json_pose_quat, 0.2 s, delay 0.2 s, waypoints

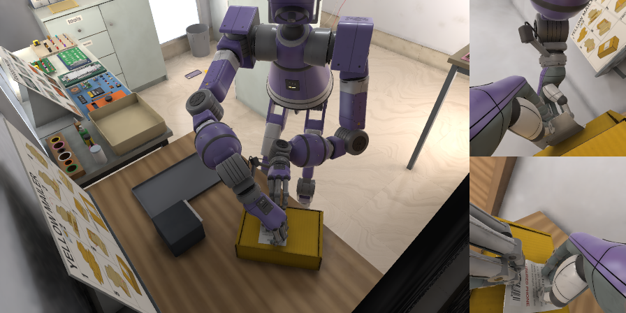R 635 69 93, 1 3 -100, 37 93 3, 19, tips 14 30 124, 21 64 126, 4 64 126, -13 65 122. L 569 57 113, 86 20 -47, -46 -11 -88, 0, tips 14 -42 124, 19 -51 125, 7 -52 125, -12 -46 120. Base. Camera 1105 178 883, -65 -27 -71, -31 95 -8
{"right": {"position": [0.635, 0.069, 0.093], "rotation": [0.002, 0.188, 0.982, 0.014], "gripper": 0.019, "thumb": [0.014, 0.030, 0.124], "index": [0.021, 0.064, 0.126], "middle": [0.004, 0.064, 0.126], "ring": [-0.013, 0.065, 0.122]}, "left": {"position": [0.569, 0.057, 0.113], "rotation": [0.404, -0.672, 0.532, -0.320], "gripper": 0.000, "thumb": [0.014, -0.042, 0.124], "index": [0.019, -0.051, 0.125], "middle": [0.007, -0.052, 0.125], "ring": [-0.012, -0.046, 0.120]}, "base": [0.000, 0.000, 0.000]}

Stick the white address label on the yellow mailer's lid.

{"right": {"position": [0.635, 0.068, 0.085], "rotation": [0.003, 0.187, 0.982, 0.012], "gripper": 0.020, "thumb": [0.016, 0.028, 0.125], "middle": [0.004, 0.065, 0.125]}, "left": {"rotation": [0.403, -0.670, 0.534, -0.322], "thumb": [0.023, -0.066, 0.112], "index": [0.020, -0.035, 0.117], "middle": [0.004, -0.044, 0.120]}}
